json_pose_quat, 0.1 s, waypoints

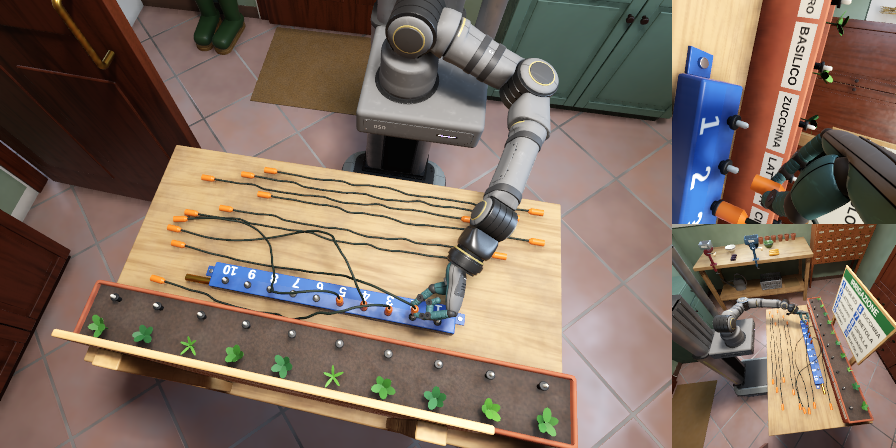R 591 97 93, 30 -76 -58, 94 34 4, 3, tips 14 27 104, 14 48 105, 6 37 54. Base. Camera 795 17 892, -40 -12 -91, -20 98 -4
{"arm": {"position": [0.591, 0.097, 0.093], "rotation": [0.385, 0.519, 0.722, -0.246], "gripper": 0.003, "thumb": [0.014, 0.027, 0.104], "index": [0.014, 0.048, 0.105], "middle": [0.006, 0.037, 0.054]}, "base": [0.000, 0.000, 0.000]}

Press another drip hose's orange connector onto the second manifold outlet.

{"arm": {"position": [0.591, 0.098, 0.093], "gripper": 0.000, "thumb": [0.016, 0.049, 0.096], "index": [0.017, 0.028, 0.096]}, "base": [0.000, 0.000, 0.001]}
